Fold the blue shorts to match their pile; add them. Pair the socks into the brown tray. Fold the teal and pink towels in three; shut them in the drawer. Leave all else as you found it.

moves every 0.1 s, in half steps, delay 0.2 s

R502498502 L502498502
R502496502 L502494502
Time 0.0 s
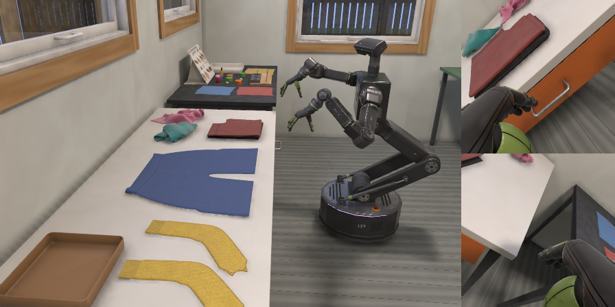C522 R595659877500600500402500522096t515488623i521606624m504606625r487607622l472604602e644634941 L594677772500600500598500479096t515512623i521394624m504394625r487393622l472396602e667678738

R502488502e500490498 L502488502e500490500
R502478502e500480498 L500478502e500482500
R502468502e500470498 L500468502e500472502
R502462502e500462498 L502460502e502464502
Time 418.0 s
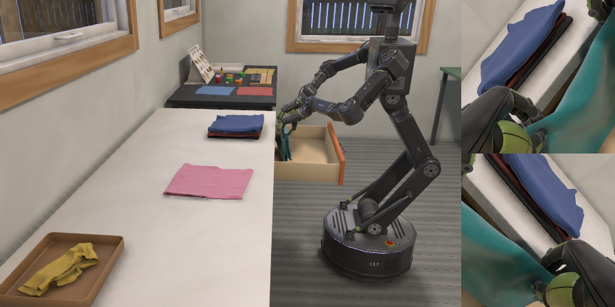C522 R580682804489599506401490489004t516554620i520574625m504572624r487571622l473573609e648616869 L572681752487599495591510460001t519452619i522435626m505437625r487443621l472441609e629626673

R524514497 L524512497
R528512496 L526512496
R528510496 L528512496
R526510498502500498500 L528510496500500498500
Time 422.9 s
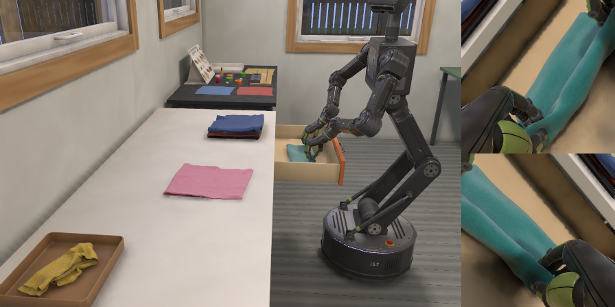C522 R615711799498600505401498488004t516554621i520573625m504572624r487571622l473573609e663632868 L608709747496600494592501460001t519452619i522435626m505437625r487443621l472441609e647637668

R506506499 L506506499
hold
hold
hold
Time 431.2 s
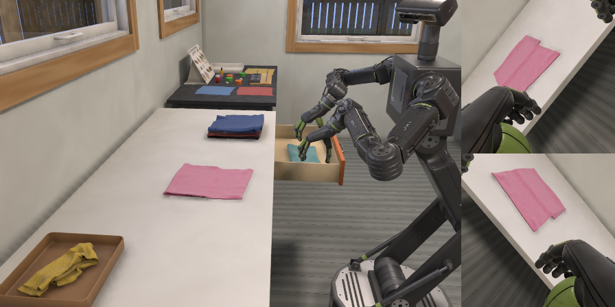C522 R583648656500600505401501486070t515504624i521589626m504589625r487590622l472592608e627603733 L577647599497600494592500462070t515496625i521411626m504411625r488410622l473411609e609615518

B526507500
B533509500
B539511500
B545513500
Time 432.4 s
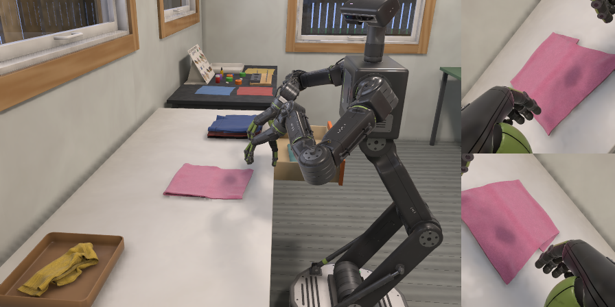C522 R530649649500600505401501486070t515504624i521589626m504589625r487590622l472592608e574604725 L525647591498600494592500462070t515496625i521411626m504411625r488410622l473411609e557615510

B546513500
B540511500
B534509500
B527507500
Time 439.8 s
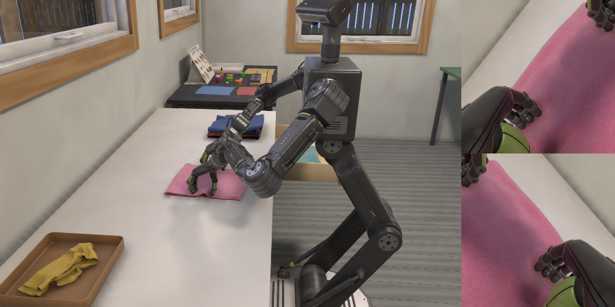C522 R483679646498600505400499490054t515513624i521582625m504581625r487580622l473580609e541617716 L474678595496600494591502458054t515486624i521416625m504417625r488420622l473420609e522627514

Rt500504500i500495500m500495500r500494500l500496500 Lt500496500r500506500l500504500
Rt500504500i500495500m500495500r500494500l500495500 Li500505500m500505500r500506500l500504500
Rt500504500i500501500m500495500r500494500 Lt500496500i500505500r500506500l500504500
Rt500501500m500495500r500494500l500495500 Lm500504500r500506500l500504500
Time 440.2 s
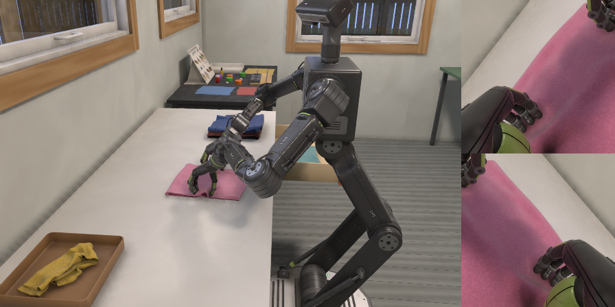C522 R483679646498600505400499490046t515516624i521578625m504577625r487573622l473575609e541617715 L474678595496600494591502458047t515482624i521420625m504421625r488427622l473425609e522627514

Rt500499500m500495500r500494499l500495500 Lt500496500i500504500m500504500r500506500l500505500
Rm500495500r500494499l500495500 Lt500496500i500504500m500504500r500506500l500505500
Rm500498500r500494500l500495500 Lt500496500i500504500m500504500r500506500l500505500
Rt501511499i500495500m500497499r500507500l500505500 Lt500496500i500499500m500504500r500506499l500505500
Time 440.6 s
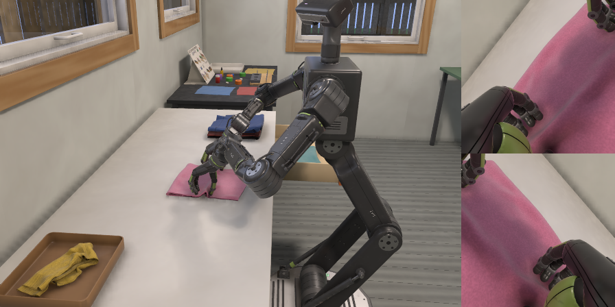C522 R483679646498600505400499490042t515518624i521578625m504574625r487565622l473568609e541617715 L474678595496600494591502458041t515479624i521422625m504424625r488435622l472431609e522627514

R507506503t502525494i500488498m500493498 Lt500496500m500504500r500506499l500506500
Rt504537488i500481496m500489497r500507500l500505500 Lt500496500m500500501r500506500l500506500
R505508503t503530488i499481496m500489497r500499500l500499500 Lt500496500i500499501l500506500
Rt502517493i499486497m500491498r500495500l500495500 Lt500495500r500505500l500506500
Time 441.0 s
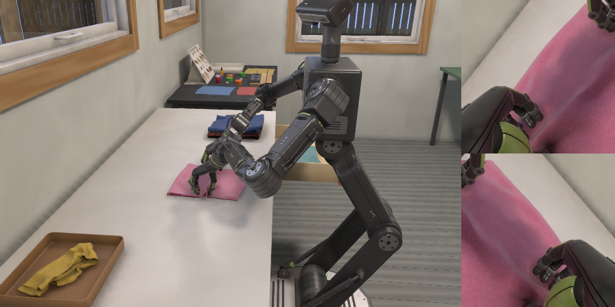C522 R483679646498600505401499490028t515529623i521574625m504571625r487568621l473570609e541617715 L474678595496600494591502458035t515475624i521423625m504426625r488442621l472437609e522627514

Rt502515494i499486497m500491499r500494500l500495500 Lt500495500r500506500l500506500
Rt502516492i500485496m500490498r500495500l500495500 Lt500495500r500506500l500506500
R505508503t502518491i500484495m500490497r500496500l500496500 Lt500495500r500505500l501506500
Rt502519491i500484495m500489497r500496500l500496500 Lt500495500r500503499
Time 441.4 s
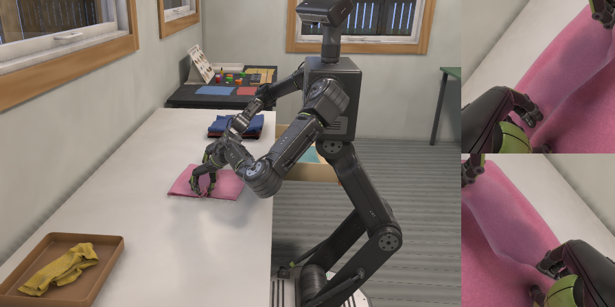C522 R483680646498600505400499490005t517545619i520565624m504564624r487565622l473567609e541617715 L474678595496600494591502458031t515470624i521423625m504425626r488448622l472445610e522627514

L503508495t500495500
Ri499483495l500498500 Lt500495500
Rt502520490m501489496r500498500l500498500 Lt500495500
Ri500482494m501488496 Lt500494500
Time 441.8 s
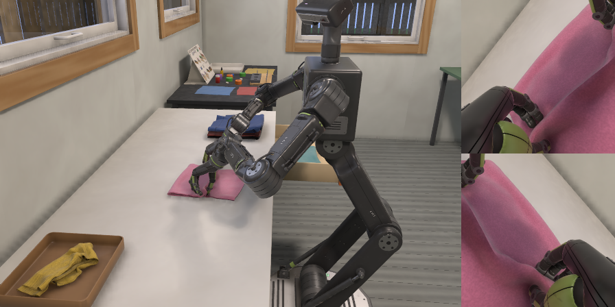C522 R483679646498600505400499490004t517545620i521565624m504563625r487560622l473562609e541617715 L474678595496600494591502458025t515464625i521423625m504425626r488453622l473451610e522627514

R505508503t503521489i500482494r500498500l500498500 Lt500493500
Lt500493499
Rt502522489r501498500 Lt500493499m500501500
L503506497t501490496i500506500m500504499r500478500l498485501
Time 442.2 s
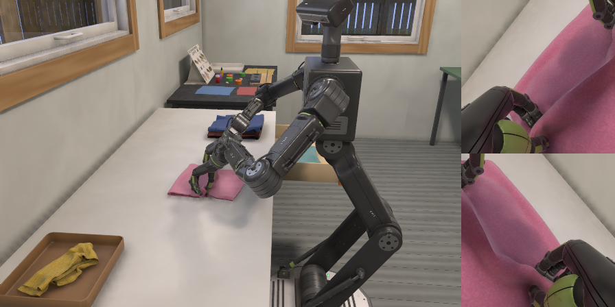C522 R483679646498600505400499490004t517544620i521564625m504562625r487559622l473560609e541617715 L474678595496600494591501458020t515459625i521423625m504425626r488453622l473451610e522627514

R507506503i499482494m500488496 Lt503477489i500513498m500508498l500477500
Ri499481493 L502508498t504465481i499522495m500514496r500485500l500483499
R505508503t502523488m500488495r500498499l500499500 Li499520495
Rm501488495
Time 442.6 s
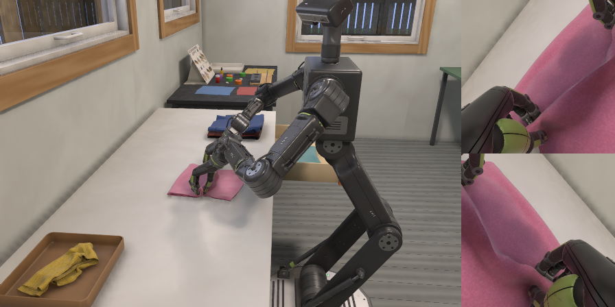C522 R483679646498600505400499490004t517544620i521564625m504562626r488558622l473559609e541617715 L474678595496600494591501458009t516450623i521425625m504426625r487436622l471438611e522627514

hold
Rt503523488
Rm500488495
L503508495t504473484m501512497
hold
R505506503
L503510495r500501500
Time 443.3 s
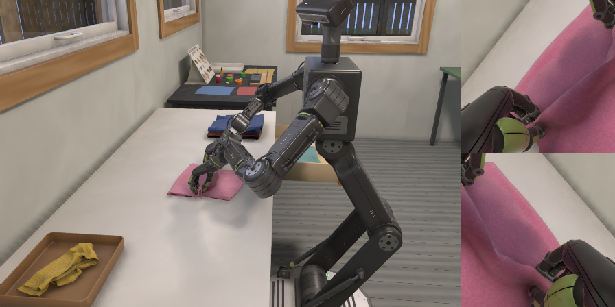C522 R483679646498600505401499490004t517544621i520564625m504561626r488557622l473558609e541617715 L474678595496600494591502458004t516446622i521426625m504427625r487433622l472431609e522627514

R505508503 Li499520495
Ri500480493 L505508495
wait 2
L503508495
Rt503524488l500499500
hold
Rm500487495r500498500
R505506503
Rm501487495
Rt503524487
R505508503
hold
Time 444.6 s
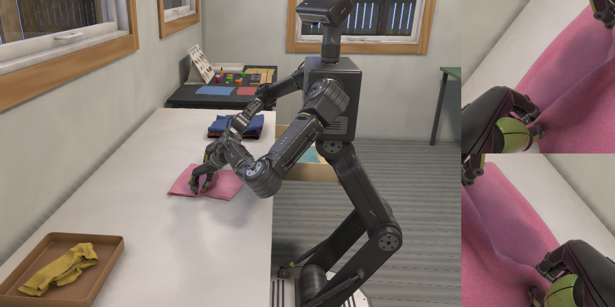C522 R483679646498600505400499490003t517544621i520564625m504561626r488556622l473557609e541617715 L474678595496600494591502458004t516446622i521426625m504427625r487433622l472431609e522627514

hold
L503510495
hold
L503508495
hold
R505506503
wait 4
R504500501 L503502495
R504494501 L505498493497498497500
R504490501502500498500i500479492 L505494493
R504484501 L503490495499498496500l500501500
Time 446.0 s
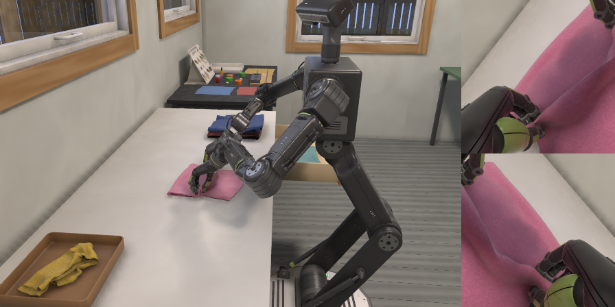C522 R483679646499600505400499490003t517544621i520564625m504561626r488556622l473557609e541617716 L474678595496600494591501458004t516446622i521426625m504427625r487433622l472431609e522627514

R504482501m500487494 L503486497
R504480499500502498500t502525487 L503484497
R504474499l500499500 L502476500
R502468500 L502466500t504472483
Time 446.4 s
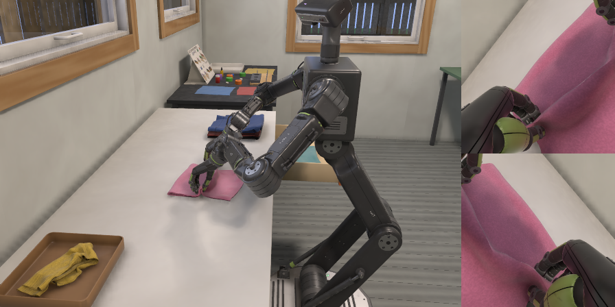C522 R484676647500600505400500490003t517544621i522564625m504561626r488556622l473557609e541615716 L474676594498600494591499459003t516446622i521427625m504428625r487433622l472431609e522626514

R500466500r500498500 L502462500498500500500m500512496
R500466500 L502464502
R502466500 L502464502
R502468500r500499499 L502466500
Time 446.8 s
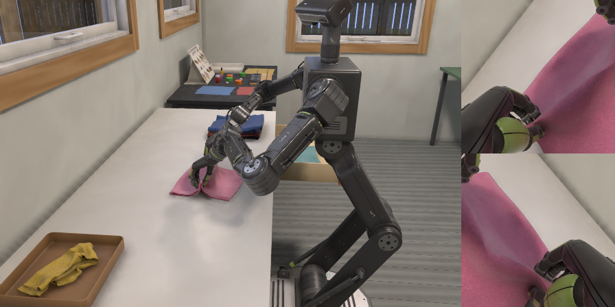C522 R484670646501600505400501491003t517544621i522564625m504561626r488556622l473556609e540613717 L475670594498600493591499459003t515446622i520427625m504428625r487433622l472432609e520624513

R502480500 L502478498
R502492500
hold
hold
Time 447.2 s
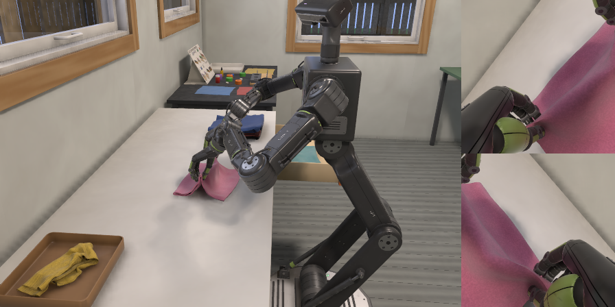C522 R484664646501600505400501491003t517544621i522564625m504561626r487555622l473556609e539611717 L475664594498600493591499459003t515446622i520427625m503428625r487433622l472432609e519622513

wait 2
R502484500500498502500 L504482501
R504468499e493480504 L507466503500498500500
R504460499 L507460503
R504460499500498500500 L506460501502498502500
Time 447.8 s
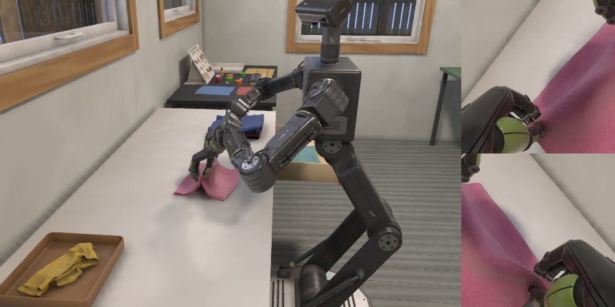C522 R484663646500600505400501490003t517544621i522564626m504561626r487555622l473556609e539610718 L475663594498600493591499459003t515446622i520427625m503428625r487433622l472432609e518622513

R503462497500498502500 L506460501e489482498
R503464497500498502500 L506462501
R502476500 L506478499
hold
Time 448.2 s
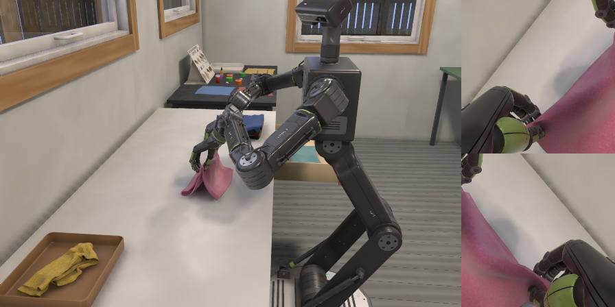C522 R484655646500600505401500489003t517544621i522564626m504561626r487555622l473556609e538606719 L476654595497600494592500460003t515446622i520427625m503428625r487433622l472432609e516619514

L502498500
hold
hold
hold
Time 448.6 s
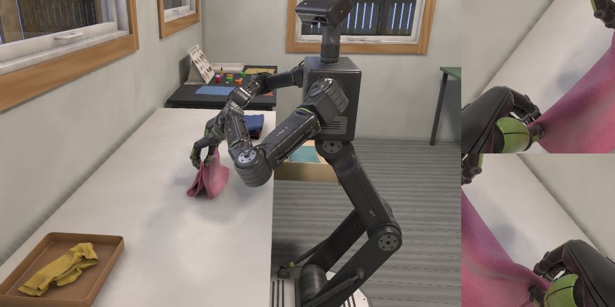C522 R484652646499600505401500488003t517544621i522564626m504561626r487555622l473556609e538605719 L477652594498600494592500460003t515446622i520427625m503428625r487433622l472432609e515618514

hold
hold
hold
R503480497 L504478499
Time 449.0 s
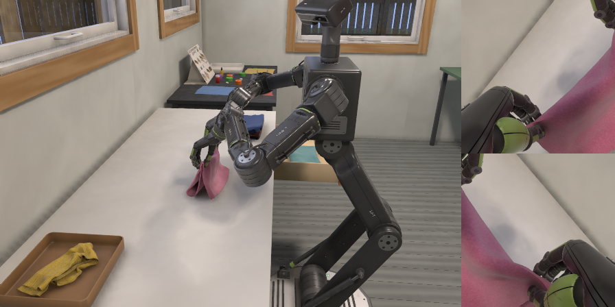C522 R484652646499600505401500489003t517544621i522564626m504561626r487555622l473556609e538605719 L476652595498600494592500460003t515446622i520427625m503428625r487433622l472432609e515618514

R503460497 L505460497
R503452497 L507452496
R503452497 L505452497
R503454495 L505454497
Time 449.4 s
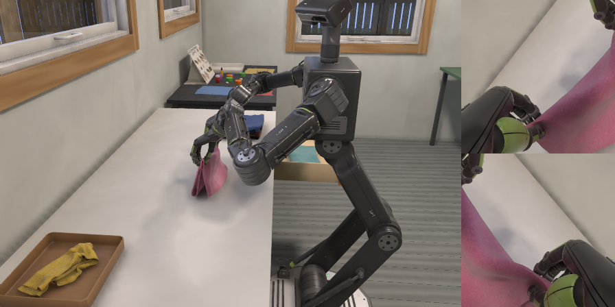C522 R485649646499600505401500488003t517544621i522564626m504561626r487555622l473556609e537603719 L477647594498600494592500460003t515446622i520427625m503428625r487433622l472432609e514617514

R502454498 L505454497
R502454498 L505452497498500500500
R503456497 L505456497
R503472497 L506472499
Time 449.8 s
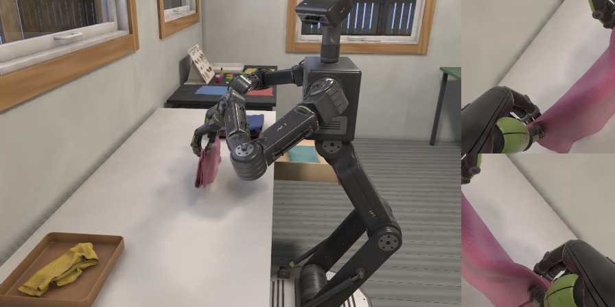C522 R485639645499600505401500489003t517544621i522564626m504561626r487555622l473556609e535599719 L478638594498600494592500460003t515446622i520427625m503428625r487433622l472432609e512613514

hold
hold
hold
hold
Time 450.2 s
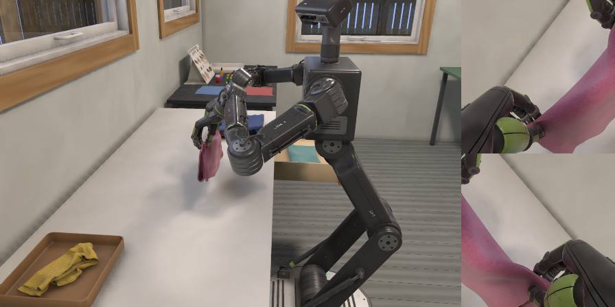C522 R485633645499600505401500489003t517544621i522564626m504561626r487555622l473556609e533597718 L479632593497600493592500460003t515446622i520427625m503428625r487433622l472432609e510610515

B498500500
B492498500
B483495499
L508496500500500502500 B473491499
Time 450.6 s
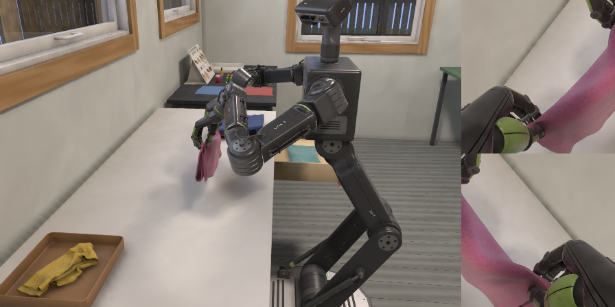C522 R485633645499600505401500489003t517544621i522564626m504561626r487555622l473556609e534597718 L479632593497600493592500460003t515446622i520427625m503428625r487433622l472432609e510610515

B463489499
B454486499
B447484498
B442483498
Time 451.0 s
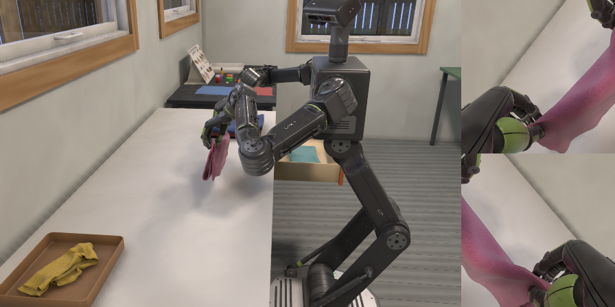C522 R496633647499600506401500489003t517544621i522564626m504561626r487555622l473556609e545597720 L490632595497600494592500460003t515446622i520427625m503428625r487433622l472432609e522610517

B438482498
B437481498
L500498500 B437481498
B438482498
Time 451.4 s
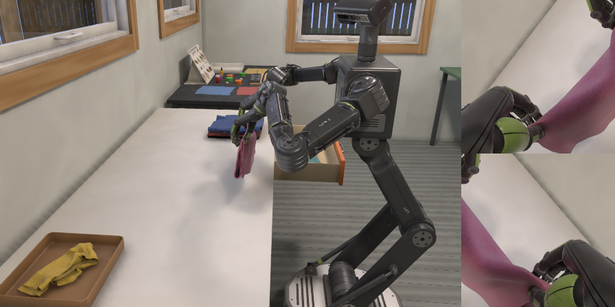C522 R523633652499600506401500489003t517544621i522564626m504561626r487555622l473556609e572597725 L516632600497600493591500459003t515446622i520427625m503428625r487433622l472432609e547610522

B441483498
B445484498
B452485499
B460488499
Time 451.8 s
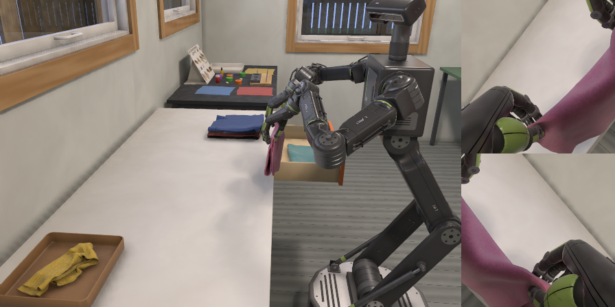C522 R551633657499600505401500490003t517544621i522564626m504561626r487555622l473556609e600597730 L544632606497600493591500459003t515446622i520427625m503428625r487433622l472432609e574610527

B469491499
B478494499
B488496500
B496497500
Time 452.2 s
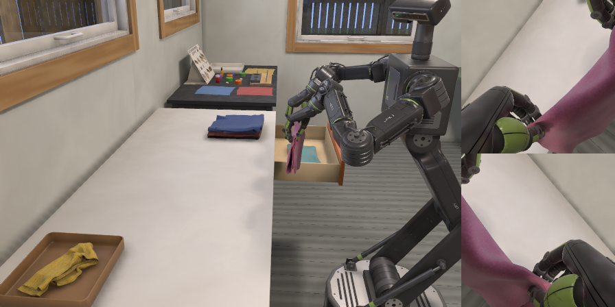C522 R570633661499600505400500490003t517544621i522564626m504561626r487555622l473556609e620597733 L563632609496600493591500458003t515446622i520427625m503428625r487433622l472432609e593610530

B501494500
B501488500
B500482500
B499475500
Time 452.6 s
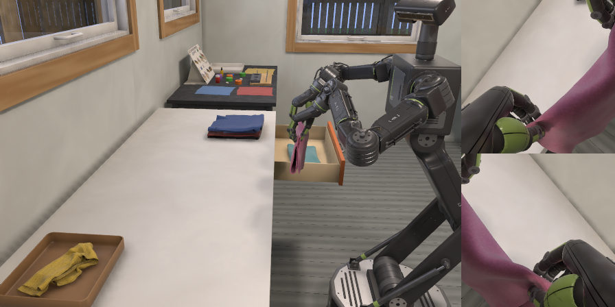C522 R573633662499600506400500490003t517544621i522564626m504561626r487555622l473556609e623597734 L566632610497600494591500458003t515446622i520427625m503428625r487433622l472432609e596610532

B499468500
B499463500
R501498504 B500459500
B500453500
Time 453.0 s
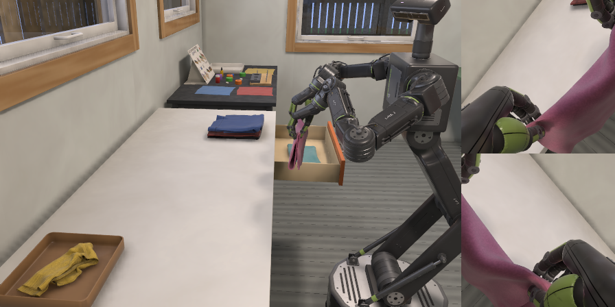C522 R575633672499600506400500490003t517544621i522564626m504561626r487555622l473556609e625597745 L567632620497600494591500458003t515446622i520427625m503428625r487433622l472432609e597610542

B500449500
B499445500
B499442500
B499438500
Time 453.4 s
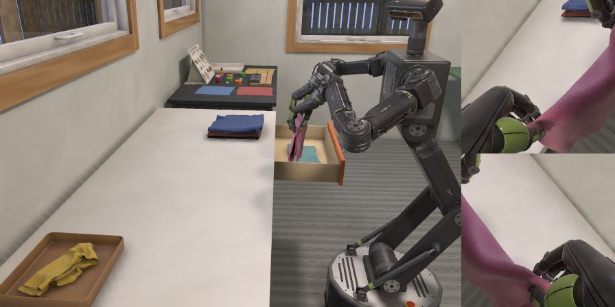C522 R577633692500600506400500490003t517544621i522564626m504561626r487555622l473556609e627597765 L570632640497600494591500458003t515446622i520427625m503428625r487433622l472432609e600610562

B499437500
B499435501
B499434501
B499433500
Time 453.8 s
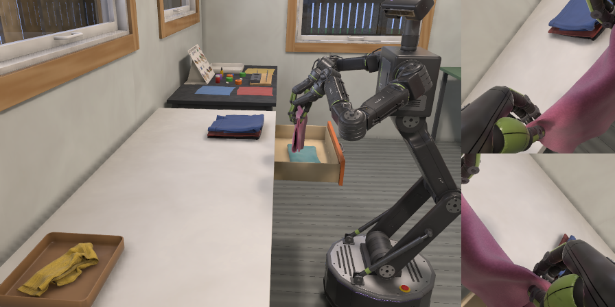C522 R582633719499600506400500490003t517544621i522564626m504561626r487555622l473556609e632597791 L574632667497600494591500458003t515446622i520427625m503428625r487433622l472432609e605610588

B499434500
B499436500
B499438500
B499440500
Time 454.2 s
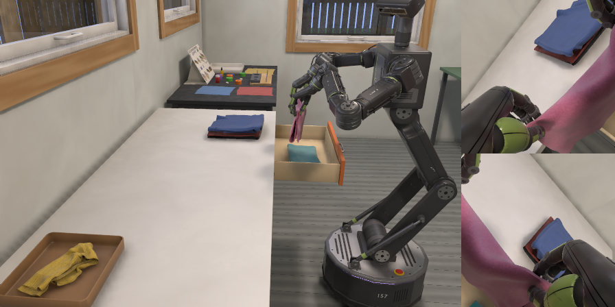C522 R586633748499600505400500490003t517544621i522564626m504561626r487555622l473556609e636597820 L579632696497600493591500459003t515446622i520427625m503428625r487433622l472432609e609610617

B500443501
B500447500
B499450500
B499454500
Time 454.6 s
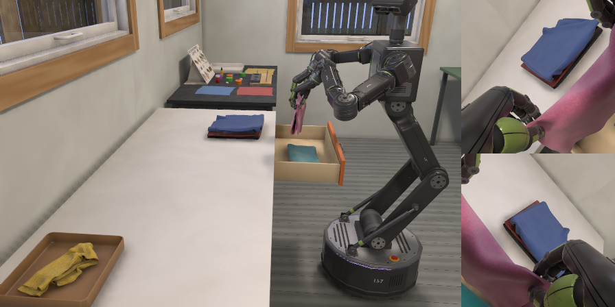C522 R590633774499600505400500490003t517544621i522564626m504561626r487555622l473556609e640597846 L583632722497600493591500459003t515446622i520427625m503428625r487433622l472432609e613610643

B500460500
B500466500
B499471500
B499477500
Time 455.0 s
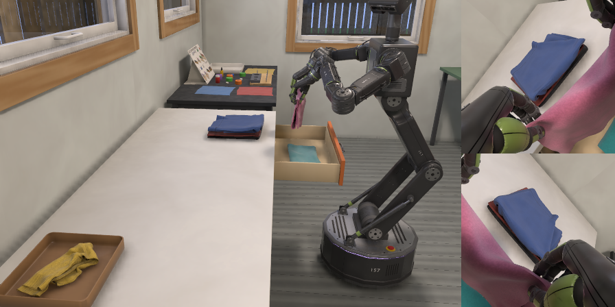C522 R593633794499600505400500490003t517544621i522564626m504561626r487555622l473556609e643597866 L586632743497600493591500459003t515446622i520427625m503428625r487433622l472432609e616610663

B500483500
B500490500
hold
hold
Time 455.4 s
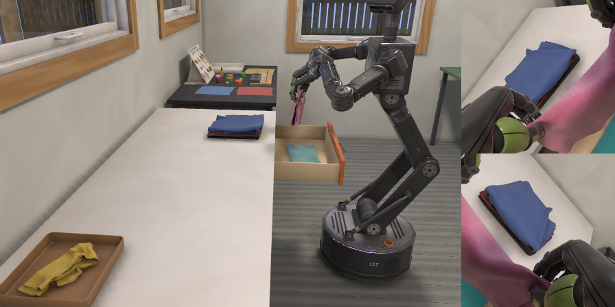C522 R595633805499600505400500490003t517544621i522564626m504561626r487555622l473556609e644597876 L587632753497600493591500459003t515446622i520427625m503428625r487433622l472432609e618610673

hold
R488520494500500502500 L488522494500500502500
R476544495 L476544495
R470556493501500504500 L472554492500498502500
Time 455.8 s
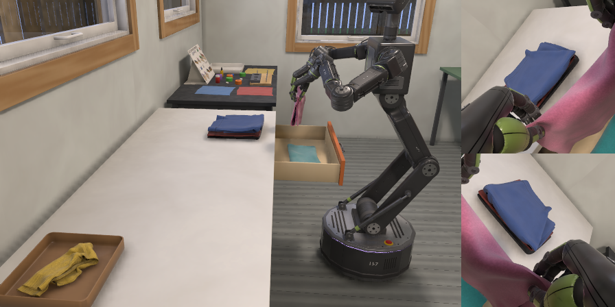C522 R594633805499600506400500490003t517544621i522564626m504561626r487555622l473556609e644597877 L587632753497600494591500459003t515446622i520427625m503428625r487433622l472432609e618610674

R469552491 L471552488501498504500
R471552488501498504500 L472552486501498506500
R471552488501498504500 L473552488
R471552490499500506500 L471552490501500504500
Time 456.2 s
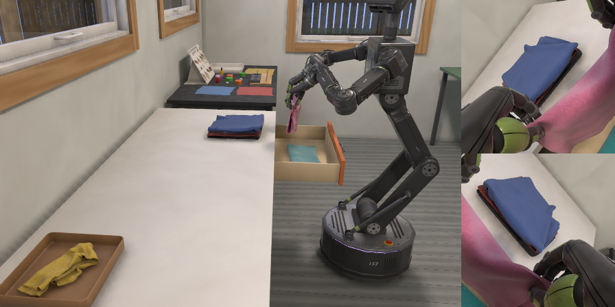C522 R588644803498600506401498490003t517544621i522564626m504561626r487555622l473556609e643603874 L581643751495600493591502459003t515446622i520427625m503428625r487433622l472432609e622614672

R472552492499500506500 L471552490501498504500
R479552497e497518486 L480552494501498506500
R486550501501500504500 L487550499501500506500
R490550502501500506500 L490550502501500506500
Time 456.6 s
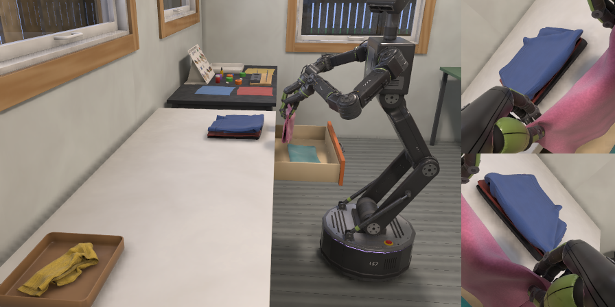C522 R581656801495600506401495489003t517544621i522564626m504561626r487555622l473556609e643609871 L574655749493600494592504460003t515446622i520427625m503428625r487433622l472432609e626618670

R490550502501500506500 L491550504501500506500
R488550503501500506500 L491550504i500520495e508516506
R490548502499500506500 L492548502501500504500e506514507
R504536501 L504536499501500504500
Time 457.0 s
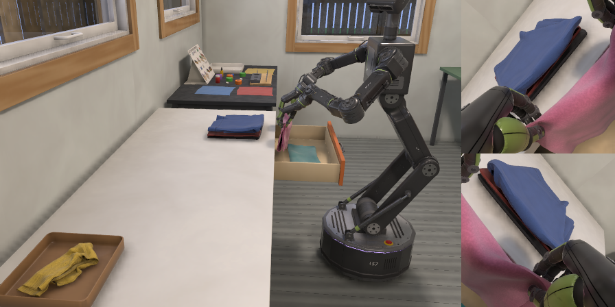C522 R578668801492599507401493489003t517544621i522564626m504561626r487555622l473556609e643614869 L571667749489599495591508460003t515445622i520427625m503428625r487433622l472432609e629623671

R518520498m501486494 L518520498
R524514497 L524514497
R526516496 L524514497
R524516499 L524516499
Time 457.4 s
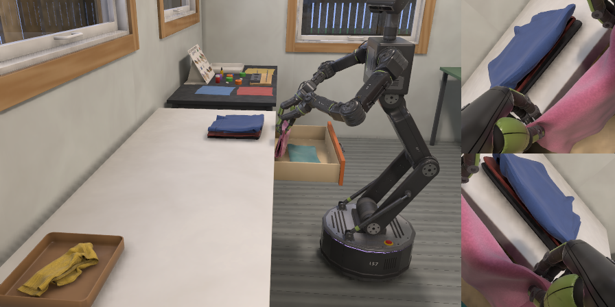C522 R578676801489599507401490488003t517544621i522564626m504561626r487555622l473556609e646618868 L571675749487599495591510460003t515445622i521427625m503428625r487433622l472432609e631626671

R524514499 L524516499
R526512498 L526514496
R526510496e507504503 L528510496
R528512496 L528508496500500498500
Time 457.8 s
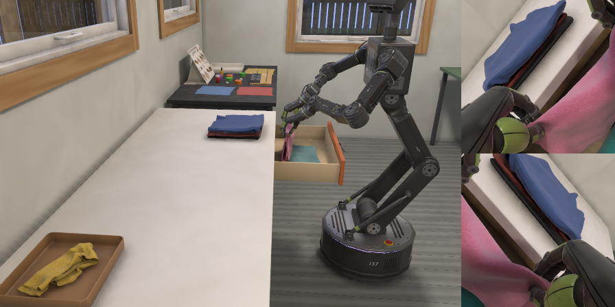C522 R583680800489599507401490489003t517544621i522564626m504561627r487555622l473556609e648621868 L576679749487599495591510460003t515445622i521427625m503428625r487433622l472432609e634628670

R528510496 L528510496
R528510498500500498500 L526510496
R526510498 L528510496
R526512496 L528510496500500498500
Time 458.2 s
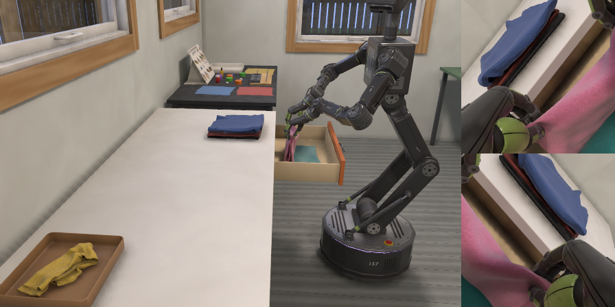C522 R589683799489599506401490488003t517544621i522564626m504561627r487555622l473556609e650622869 L582682748488599495591509460003t515445622i521427625m503428625r487433622l472432609e637629668

R528512496502500498500 L528512498
R528514496 L526514498
R526516496500500498500 L526516496500500498500
R526516496 L526518496
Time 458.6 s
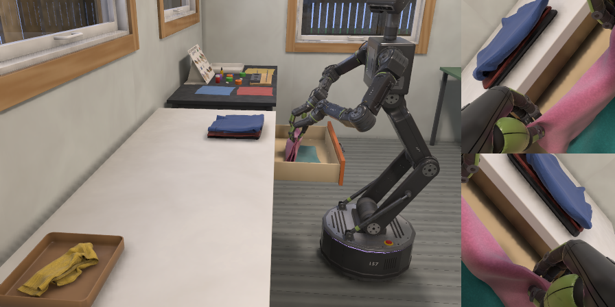C522 R594686799491599507401492488003t517544621i522564626m504561627r487555622l473556609e653624869 L587684747488599495591509460003t515445622i521427625m503428625r487433622l472432609e640631667

R526518498500500498500 L526518496500500498500e507502496
R526518498 L526516496
R526518496500500498500e506506499 L526516496500500498500
R526518496e504504499 L528518498499500496500
